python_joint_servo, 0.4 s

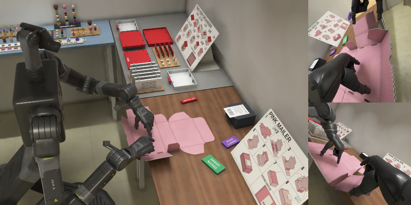R joints -4 35 -7 130 46 -46 -3, 409 -154 906, 38 36 -85, 74 43 51, 60, tips 15 -4 125, 15 98 125, 6 43 74, -10 40 66, -21 39 60. L joints 34 25 -45 106 43 -69 -4, 443 31 831, 5 -3 -100, -58 81 -5, 58, tips 17 6 125, 16 -91 128, 6 -44 74, -10 -40 66, -21 -39 60. Torso joints 304. Base. Camera 180 -1197 2088, 19 74 -65, 97 -24 1
right.servo_j([-0.064, 0.612, -0.128, 2.269, 0.802, -0.797, -0.045])
right.gripper.move(0.060)
right.move_thumb(0.015, -0.004, 0.125)
right.move_index(0.015, 0.098, 0.125)
right.move_middle(0.006, 0.043, 0.074)
right.move_ring(-0.010, 0.040, 0.066)
right.move_little(-0.021, 0.039, 0.060)
left.servo_j([0.595, 0.434, -0.785, 1.848, 0.754, -1.211, -0.068])
left.gripper.move(0.058)
left.move_thumb(0.017, 0.006, 0.125)
left.move_index(0.016, -0.091, 0.128)
left.move_middle(0.006, -0.044, 0.074)
left.move_ring(-0.010, -0.040, 0.066)
left.move_little(-0.021, -0.039, 0.060)
torso.move(0.304)
base.move(0.000, 0.000, 0.000)

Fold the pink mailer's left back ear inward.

right.servo_j([0.427, 0.468, -0.452, 2.046, 0.734, -1.176, -0.005])
right.gripper.move(0.064)
right.move_thumb(0.015, -0.009, 0.124)
right.move_index(0.015, 0.103, 0.124)
right.move_middle(0.006, 0.043, 0.075)
right.move_ring(-0.010, 0.040, 0.067)
left.servo_j([0.630, 0.520, -0.741, 1.777, 0.996, -1.103, -0.360])
left.move_thumb(0.015, 0.002, 0.124)
left.move_index(0.015, -0.097, 0.125)
